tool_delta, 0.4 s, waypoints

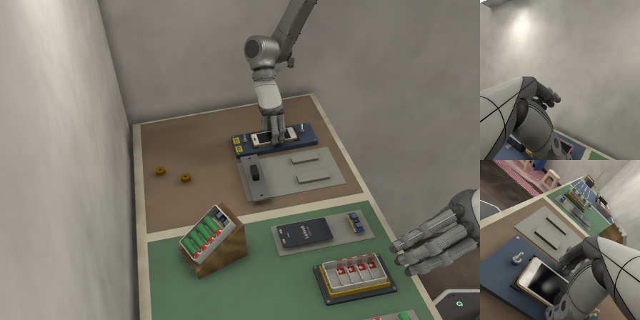R 3 911 1391, -8 100 -2, 16 0 -99, 60, tips 12 12 134, 26 89 136, 7 89 135, -11 44 71. L 185 604 619, -80 59 13, 43 40 81, 104, tips 9 10 133, 25 -112 135, 7 -113 135, -11 -113 131. Base. Camera 944, -6 58 81, 99 10 0

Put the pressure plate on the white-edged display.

R495504463501500495499t500501500i500499500m500499500r500500500 L500500500500500500500 B500500500
